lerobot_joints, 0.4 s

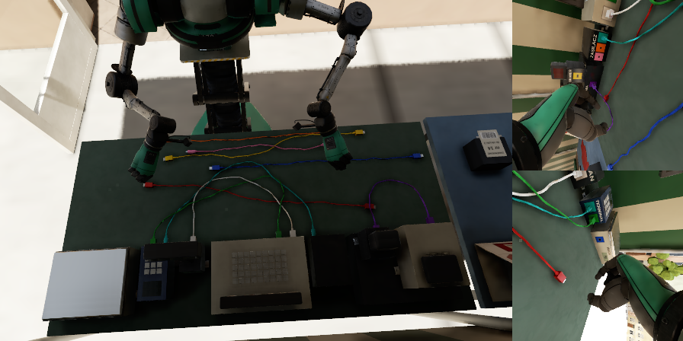R joints 38 30 -37 105 -9 -103 17, 531 -274 121, -7 -64 -76, 100 -9 -1, 18, tips 15 23 124, 15 71 125, 6 43 74, -10 40 66, -21 39 60. L joints 68 75 -78 107 25 -63 30, 537 446 117, 10 63 -77, -99 14 -1, 18, tips 15 -24 124, 15 -70 125, 7 -43 74, -10 -40 66, -21 -39 59. Torso joints 288. Base. Camera 947 126 1099, -37 1 -93, 7 100 -2
{"right_j1.pos": 37.7, "right_j2.pos": 29.6, "right_j3.pos": -37.4, "right_j4.pos": 105.0, "right_j5.pos": -8.6, "right_j6.pos": -102.6, "right_j7.pos": 17.5, "right_grip.pos": 19, "right_thumb_x.pos": 15.1, "right_thumb_y.pos": 23.4, "right_thumb_z.pos": 124.3, "right_index_x.pos": 15.3, "right_index_y.pos": 70.5, "right_index_z.pos": 125.0, "right_middle_x.pos": 6.1, "right_middle_y.pos": 43.1, "right_middle_z.pos": 74.2, "right_ring_x.pos": -9.8, "right_ring_y.pos": 40.0, "right_ring_z.pos": 65.9, "right_little_x.pos": -21.2, "right_little_y.pos": 38.9, "right_little_z.pos": 59.6, "left_j1.pos": 67.9, "left_j2.pos": 74.7, "left_j3.pos": -78.4, "left_j4.pos": 106.7, "left_j5.pos": 25.4, "left_j6.pos": -62.9, "left_j7.pos": 30.1, "left_grip.pos": 19, "left_thumb_x.pos": 15.3, "left_thumb_y.pos": -23.6, "left_thumb_z.pos": 124.4, "left_index_x.pos": 15.1, "left_index_y.pos": -70.1, "left_index_z.pos": 125.4, "left_middle_x.pos": 6.6, "left_middle_y.pos": -43.0, "left_middle_z.pos": 74.3, "left_ring_x.pos": -9.7, "left_ring_y.pos": -40.1, "left_ring_z.pos": 65.8, "left_little_x.pos": -21.4, "left_little_y.pos": -38.9, "left_little_z.pos": 59.5, "t1.pos": 287.9, "forward.pos": 0.0, "left.pos": 0.0, "turn_left.pos": 0.0}

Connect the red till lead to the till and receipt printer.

{"right_j1.pos": 35.0, "right_j2.pos": 27.7, "right_j3.pos": -39.7, "right_j4.pos": 98.5, "right_j5.pos": -11.6, "right_j6.pos": -96.1, "right_j7.pos": 21.6, "right_grip.pos": 19, "right_thumb_x.pos": 15.2, "right_thumb_y.pos": 23.4, "right_thumb_z.pos": 124.3, "right_index_x.pos": 15.3, "right_index_y.pos": 70.5, "right_index_z.pos": 126.0, "right_middle_x.pos": 6.1, "right_middle_y.pos": 43.2, "right_middle_z.pos": 74.5, "right_ring_x.pos": -9.8, "right_ring_y.pos": 40.0, "right_ring_z.pos": 65.5, "right_little_x.pos": -21.0, "right_little_y.pos": 38.9, "right_little_z.pos": 59.6, "left_j1.pos": 67.9, "left_j2.pos": 74.7, "left_j3.pos": -78.3, "left_j4.pos": 106.7, "left_j5.pos": 25.4, "left_j6.pos": -62.9, "left_j7.pos": 30.1, "left_grip.pos": 19, "left_thumb_x.pos": 15.5, "left_thumb_y.pos": -22.8, "left_thumb_z.pos": 124.4, "left_index_x.pos": 15.3, "left_index_y.pos": -70.1, "left_index_z.pos": 125.6, "left_middle_x.pos": 6.6, "left_middle_y.pos": -43.1, "left_middle_z.pos": 74.6, "left_ring_x.pos": -9.7, "left_ring_y.pos": -40.9, "left_ring_z.pos": 64.9, "left_little_x.pos": -21.3, "left_little_y.pos": -38.9, "left_little_z.pos": 59.9, "t1.pos": 287.9, "forward.pos": -0.2, "left.pos": -0.1, "turn_left.pos": 0.0}
